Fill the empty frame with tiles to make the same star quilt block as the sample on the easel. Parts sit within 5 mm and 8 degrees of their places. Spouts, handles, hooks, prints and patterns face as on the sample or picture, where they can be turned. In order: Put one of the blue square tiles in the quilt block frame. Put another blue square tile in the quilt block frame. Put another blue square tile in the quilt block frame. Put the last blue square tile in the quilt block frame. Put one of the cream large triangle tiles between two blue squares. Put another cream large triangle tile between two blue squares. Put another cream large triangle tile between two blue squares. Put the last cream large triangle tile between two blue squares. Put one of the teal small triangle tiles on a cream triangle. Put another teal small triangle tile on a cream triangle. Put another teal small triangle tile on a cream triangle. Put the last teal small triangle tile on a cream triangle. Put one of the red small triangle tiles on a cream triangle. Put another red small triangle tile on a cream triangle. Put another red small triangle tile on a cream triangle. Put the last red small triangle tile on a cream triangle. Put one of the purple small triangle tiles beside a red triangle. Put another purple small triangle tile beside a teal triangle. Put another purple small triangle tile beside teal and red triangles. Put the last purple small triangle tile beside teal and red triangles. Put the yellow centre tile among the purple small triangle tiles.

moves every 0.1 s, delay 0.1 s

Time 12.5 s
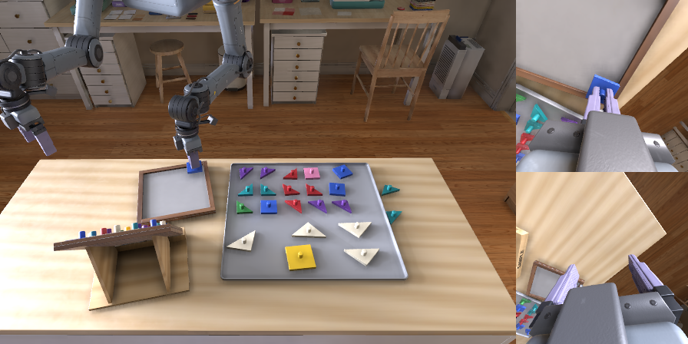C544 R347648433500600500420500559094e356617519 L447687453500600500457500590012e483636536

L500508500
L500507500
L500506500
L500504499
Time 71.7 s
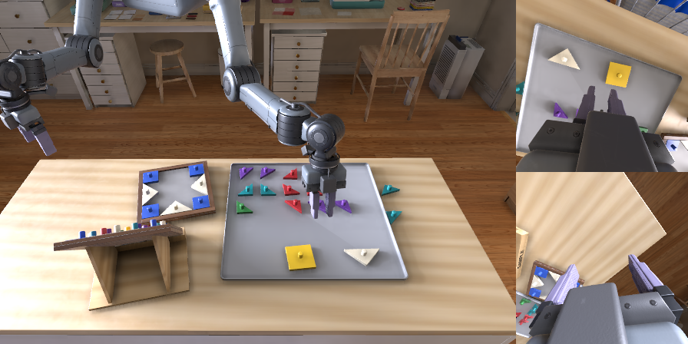C544 R347648433500600500420500559094e356617520 L546662379505595471402500483027e493616465

L548493483498494499500
L543493485498495499500
L536495488498495499500
L527497491
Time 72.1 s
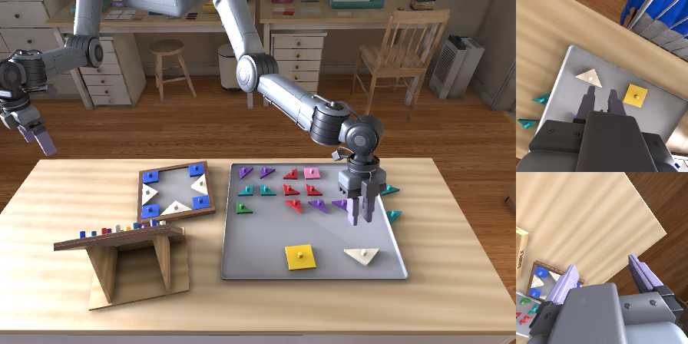C544 R347648433500600500420500559094e356617520 L566659372508595469404500473027e505602457

L518498494499498500500
L508499497
L502500499
hold
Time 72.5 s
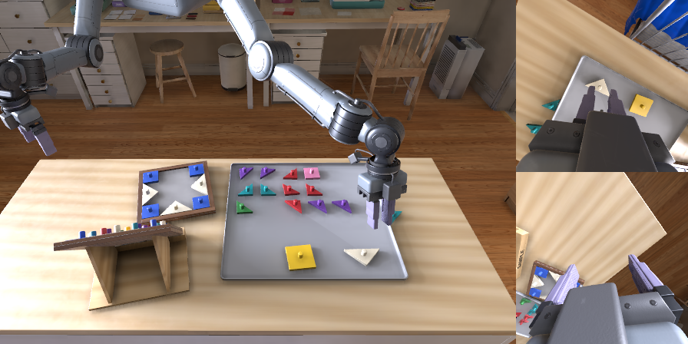C544 R347648433500600500420500559094e356617520 L573659369509594468404499471027e510596455

hold
hold
R500504500e500504500 L499504500e499504499
R500511500e500511500 L500511500e499511499
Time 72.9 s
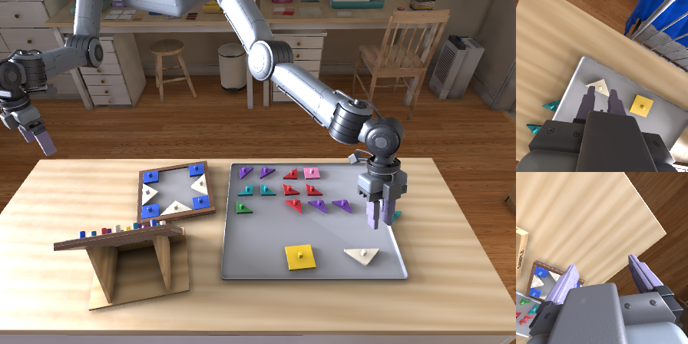C544 R347649433500600500420500559094e356618519 L573660369509594468404499471027e510597455

R500518501e500518500 L500519500e500518500
R500523501e500521501 L500524501e501520500
R500525500e500521501 L500524500e500520500
R500523500e500521500 L500522499e500520500
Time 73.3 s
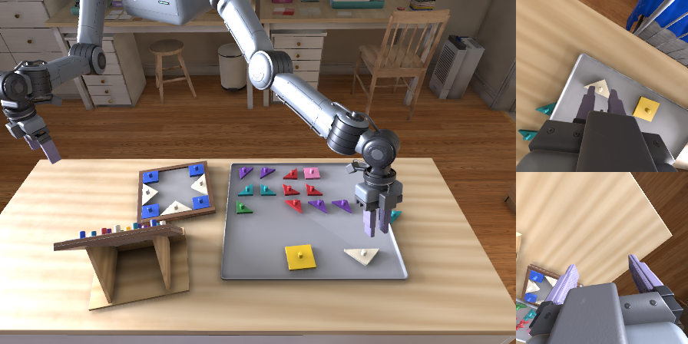C544 R347660433500600500420500559094e356626520 L573670369509594468404499471027e510605455

R500522500e500521500 L500521500e500520500
R500520500e500520500 L500520500e500520500
R500519500e500520500 L500520500e500520500
R500519500e500520500 L500520500e500521500
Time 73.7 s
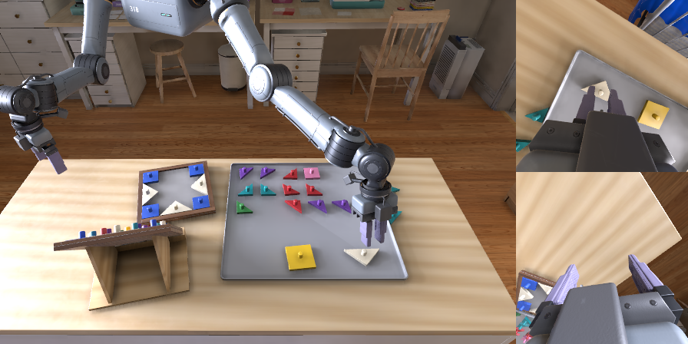C544 R347669433500600500420500559094e356635520 L573680369509594468404499471027e510614455

R500520500e500520500 L500519500e500521500
R500517500e500519499 L500517500e499521500
R500512500e499517498 L500512500e499520500
Re499509499
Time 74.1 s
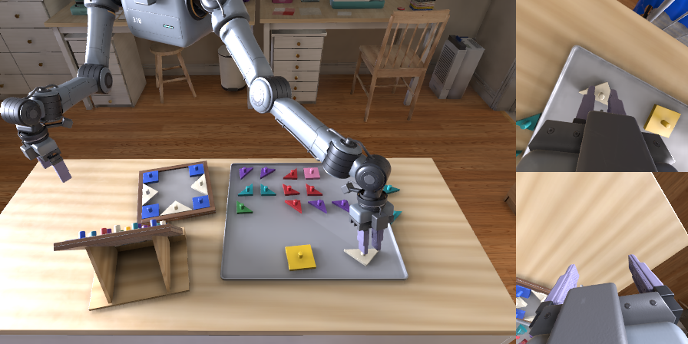C544 R347676433500600500420500559094e356644520 L572686369509594468404500471027e510623455

hold
hold
hold
hold
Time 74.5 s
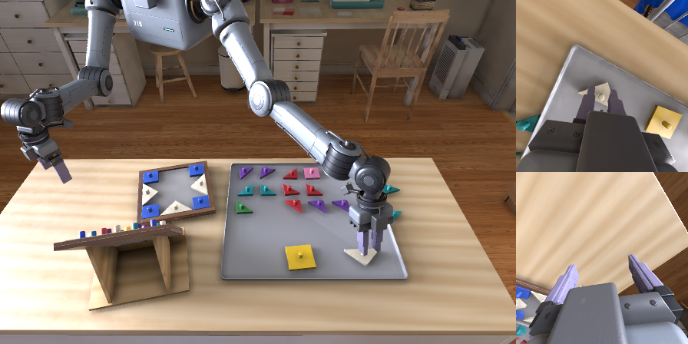C544 R347675433500600500420500559094e356644519 L573686369509594468404500471027e509624455

L500506502
L499511503501500499500
L498514503
L499512501500500500473
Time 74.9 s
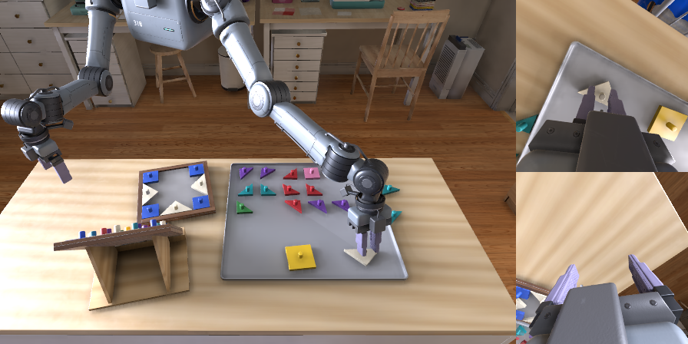C544 R347675433500600500420500559094e356644519 L572691371510594469404500471027e509625455

L500507500
L501503500
hold
hold
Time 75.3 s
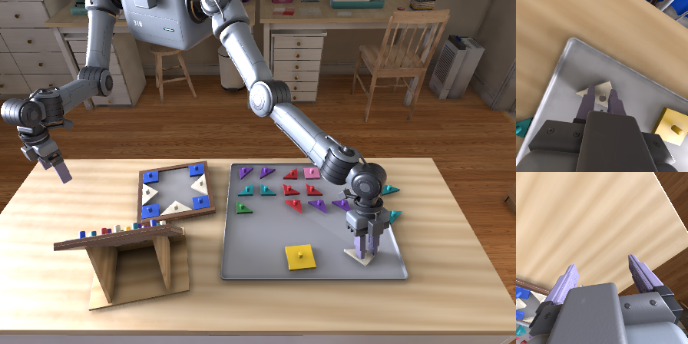C544 R347675433500600500420500559094e356644519 L572692371510594468404500471017e510624455

hold
hold
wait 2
R500498500 L500498500
R500493500e500492500 L500493500e500492500
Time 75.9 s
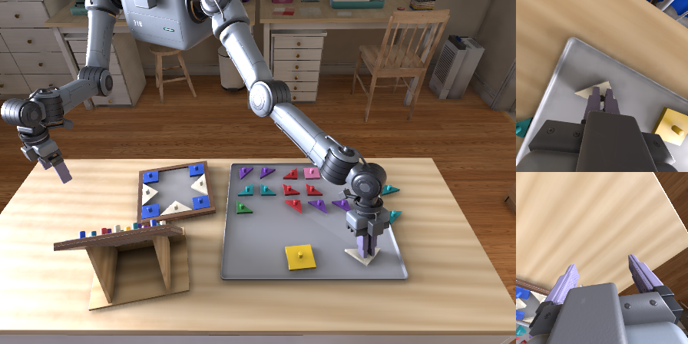C544 R347675433500600500420500559094e356644519 L572692371510594468404500471011e510625455

R500485500e501484500 L500486499e500483499
R500479499e500480500 L501478499e500480500
R500475499e500479499 L500474500e498482500
R500477500e500479499 L500477500e498481500
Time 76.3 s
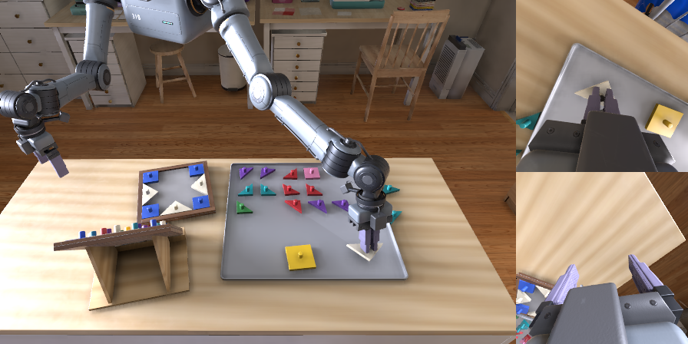C544 R347666433500600500420500559094e356636519 L572682370510594468404500471011e509617455

R500480500e500480500 L499481500e500480500
R500481501e500480500 L500480500e500480500
R500481500e500480500 L500480500e500480500
R500481500e500480500 L500481500e500480500
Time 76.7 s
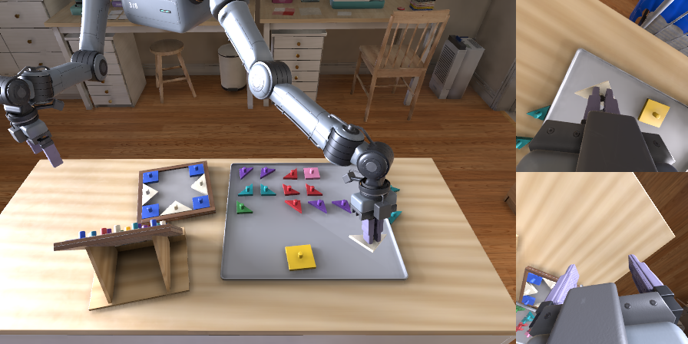C544 R347657433500600500420500559094e356627519 L572673370510594468404500471011e509608455

R500481500e500480500 L500481500e500480500
R500481500e500480500 L500481500e500480500
R500484500e501481501 L500484500e501479500
R500490500e501485501 L500490500e501483500
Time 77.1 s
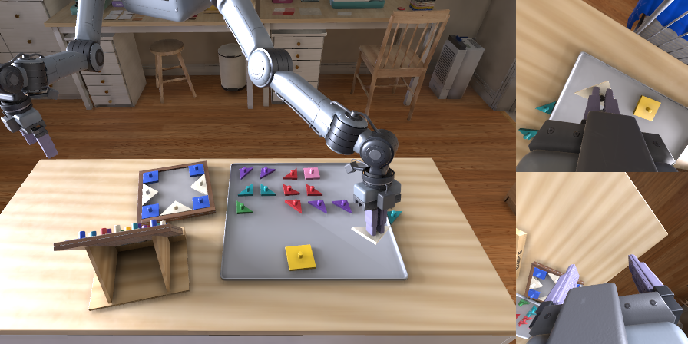C544 R347649433500600500420500559094e356619519 L572665370510594468404500471011e510599455

hold
hold
hold
hold
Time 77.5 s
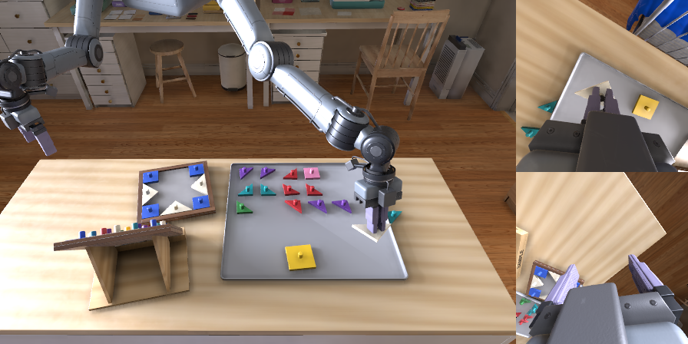C544 R347648433500600500420500559094e356617519 L572665370510594468404500471011e510597455

hold
L496500502
L490501505
L481503511500499500500
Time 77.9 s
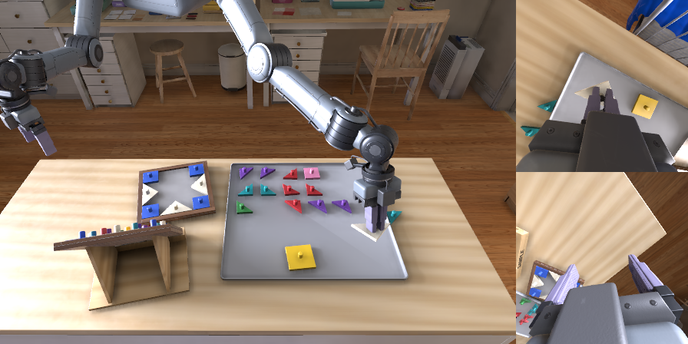C544 R347648433500600500420500559094e356617519 L570665371510594468404500471011e507600456

L472504516
L463506521500499500500
R500500500 L457506524500498500500
L454506525
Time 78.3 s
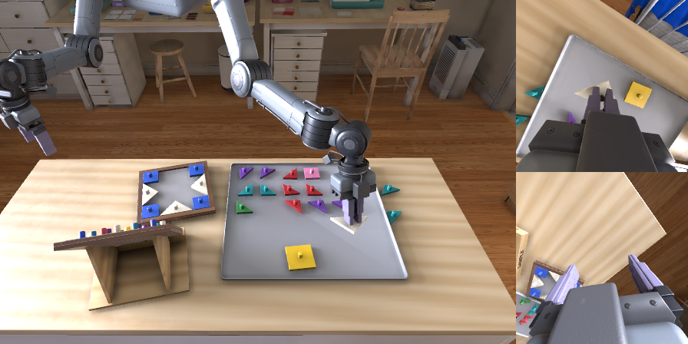C544 R347648433500600500420500559094e356617519 L552667382511594468405500468011e492617466

L453506525501498500500
L453506525
L453507526500498500500
L453506526
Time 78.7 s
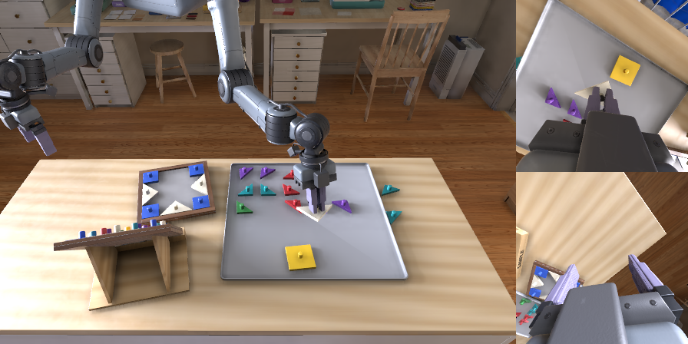C544 R347648433500600500420500559094e356617519 L531669393512594468406501465011e482630483

L453506525501499501500
L453506525501498501500
L453506525500498500500
L453507526500499500500
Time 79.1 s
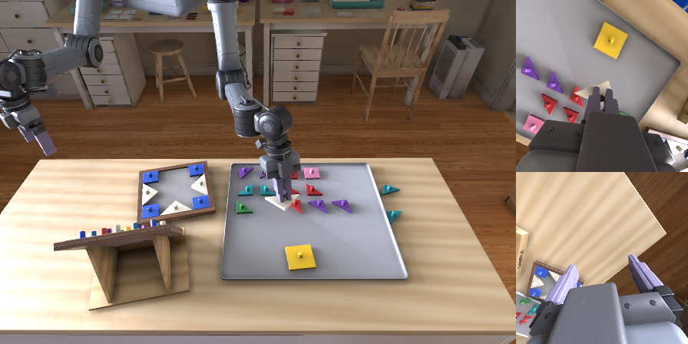C544 R347648433500600500420500559094e356617519 L513671403513594469407500463011e479636500

L454506525500499500500
L454506524500498500500e517502525
L453506524501498500500e524499519
L453506524501498501500e530496514
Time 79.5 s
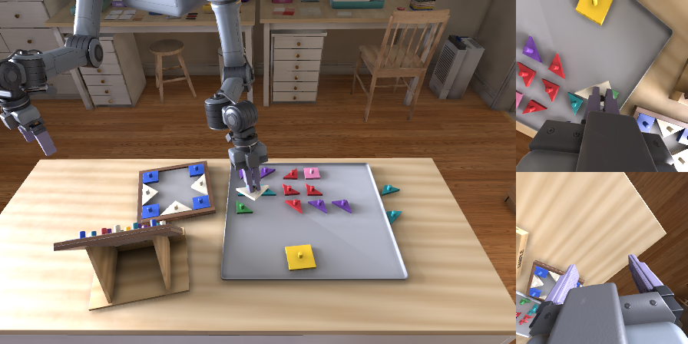C544 R347648433500600500420500559094e356617519 L489674416514594469408500460011e487637512

L454506525e535494509
L453506525500499500500e539491501
L453505525500499500500e539487491
L453505525500498500500e535486479
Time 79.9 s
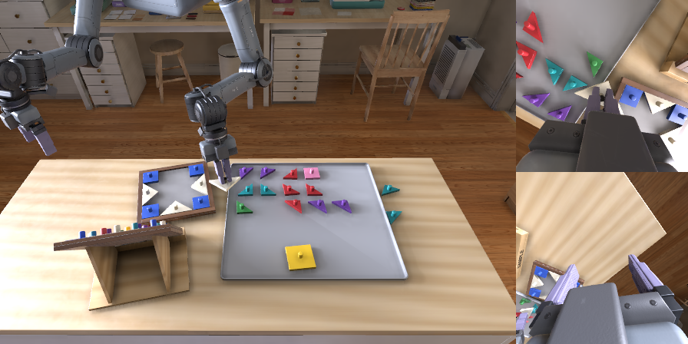C544 R347648433500600500420500559094e356617519 L468677428514594469409500458011e504633513

L453505525e527484467
L454505524500499501500e515485459
L454505524501498501500e503488458
L454506524501498500500
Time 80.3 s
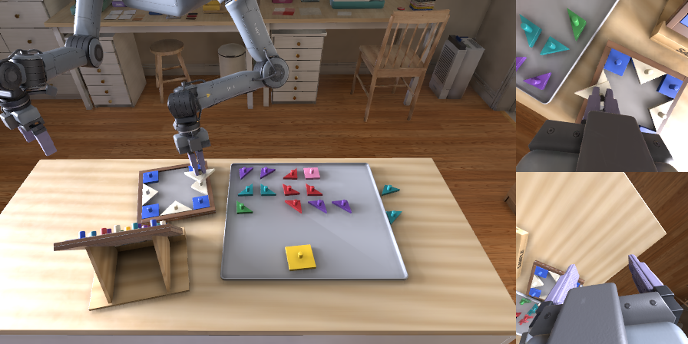C544 R347648433500600500420500559094e356617519 L448680440515594470410500456011e512626495

L456505523
L462504520500499500500
L469503515500498500500
L479502509
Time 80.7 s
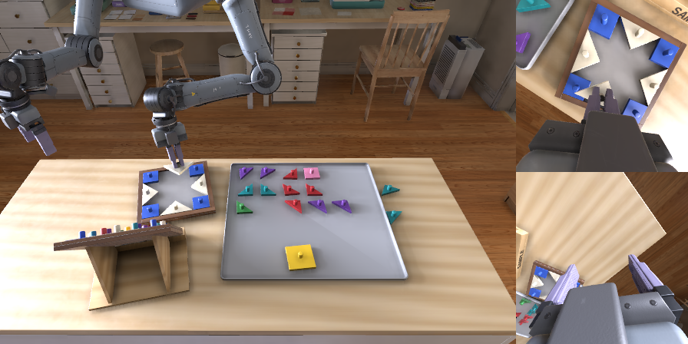C544 R347648433500600500420500559094e356617519 L433681448515594471411500454011e505624483

L488501505
L495501502
hold
hold
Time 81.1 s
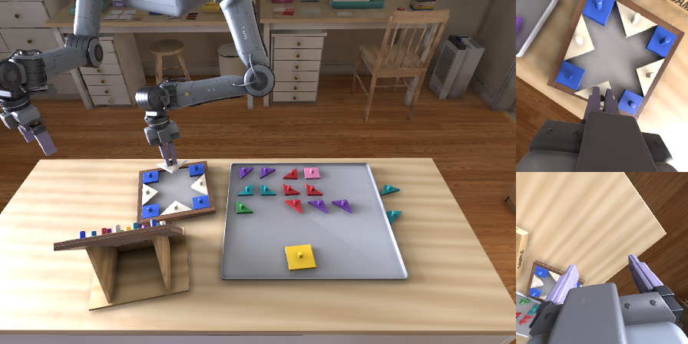C544 R347648433500600500420500559094e356617519 L430682450515594471411500454011e502625482

hold
L500506500
L500512500
L500514501
L500512500
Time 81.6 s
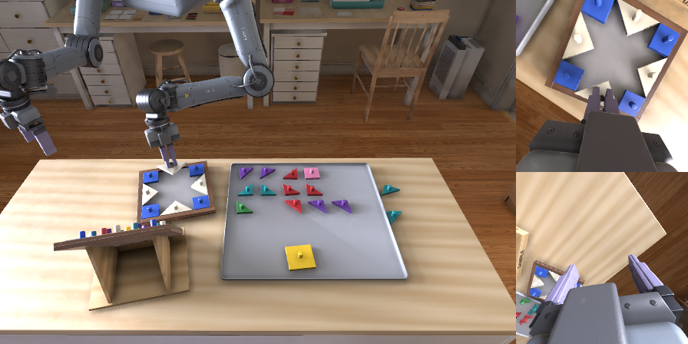C544 R347648433500600500420500559094e356617519 L430685450515594471411500454011e501627486

L500510500
L500507501
L500504502
L500501501500500500510
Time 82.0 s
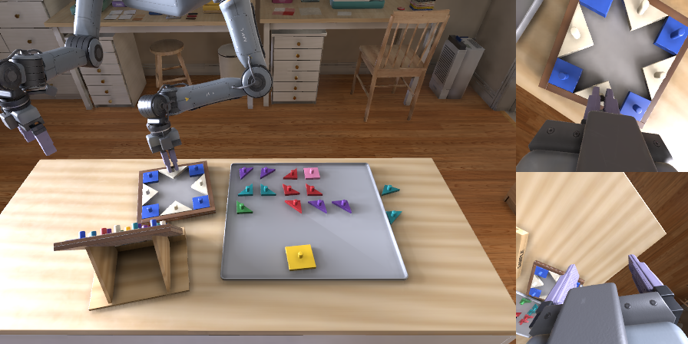C544 R347648433500600500420500559094e356617519 L430689450515594471411500454011e500629489

L500500501500500500508
hold
hold
hold
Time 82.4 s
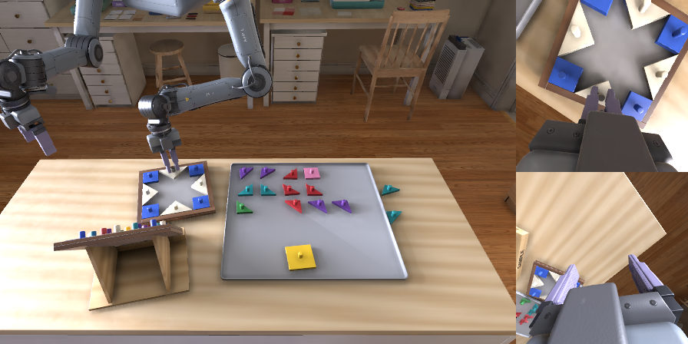C544 R347648433500600500420500559094e356617519 L430689451515594471411500454021e500628489

hold
hold
hold
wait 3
L499497500
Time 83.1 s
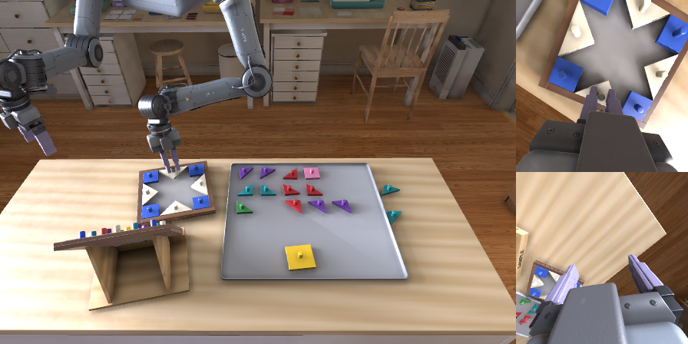C544 R347648433500600500420500559094e356617519 L430689451515594471411500454019e500628489

L500494500
L501492500
L502491500500501500508
L505490498500505500500
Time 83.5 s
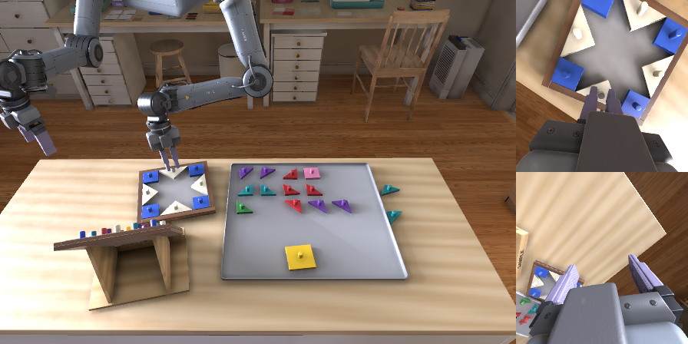C544 R347648433500600500420500559094e356617519 L430685451515594470410500456019e502627486

L508491497501509501500
L511494497503513501500
L513497496503516501500
L517499494502518501500
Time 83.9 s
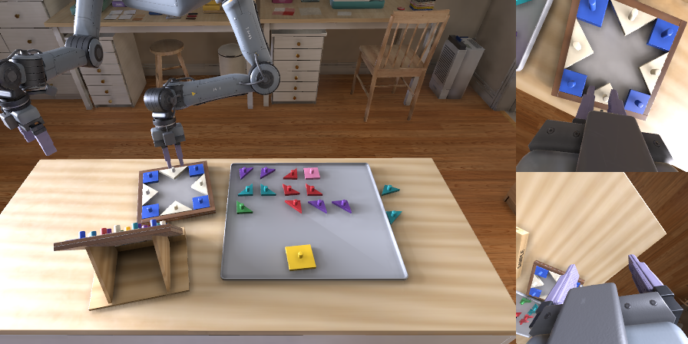C544 R347648433500600500420500559094e356617519 L435683449507596471403499476027e506629497

L521500493502519500500
L524500493502519500500
L527500491502518500500
L529501491503518499500
